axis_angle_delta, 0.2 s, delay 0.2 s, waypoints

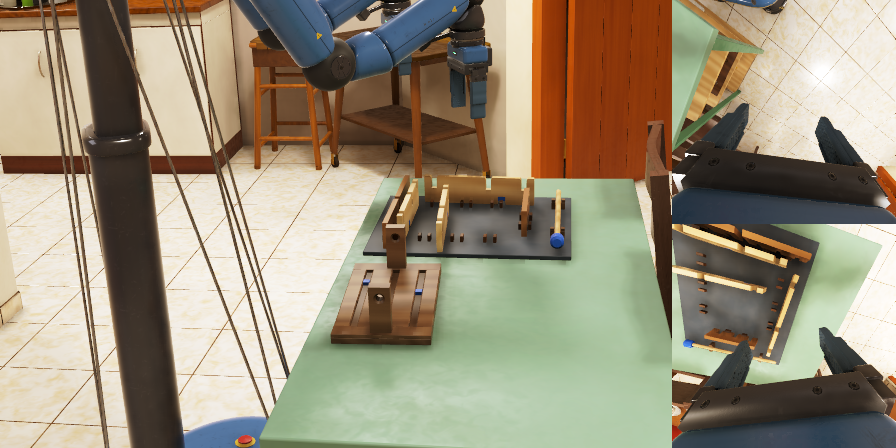R 558 -87 207, 0 0 -100, 0 100 0, 94. L 556 359 207, 0 0 -100, 0 100 0, 94. Base. Camera -170 -1976 705, 22 91 -34, 97 -25 -6

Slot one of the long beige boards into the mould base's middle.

right position: 0.0 0.0 -4.0; rotation: 0.01 -0.01 -1.00 10.8; gripper: 5.4
left position: -0.1 -0.1 0.1; rotation: 0.82 -0.57 -0.08 0.1
base: 0.0 0.0 0.0
